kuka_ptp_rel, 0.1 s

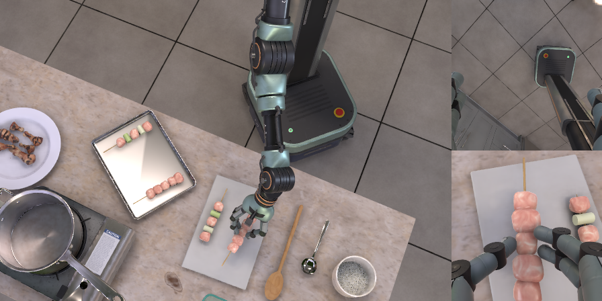R joints 33 20 37 -12 -52 139, 602 -546 73, 26 -47 -84, -79 -61 10, 19, tips 0 -19 145, 12 15 146, -12 19 146. L joints 13 121 139 -59 77 -49, 314 326 505, 0 0 -100, 0 -100 0, 126, tips 0 75 145, 12 -74 147, -12 -74 147. Torso joints 929. Camera 858 -697 1585, -31 12 -94, 36 93 0

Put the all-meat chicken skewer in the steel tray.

R: PTP_REL {A1 0.05, A2 -0.01, A3 -0.13, A4 -0.04, A5 0.07, A6 0.02}
R: GRIP(4.6)
L: PTP_REL {A1 0.02, A2 0.04, A3 -0.04, A4 0.05, A5 0.01, A6 -0.05}
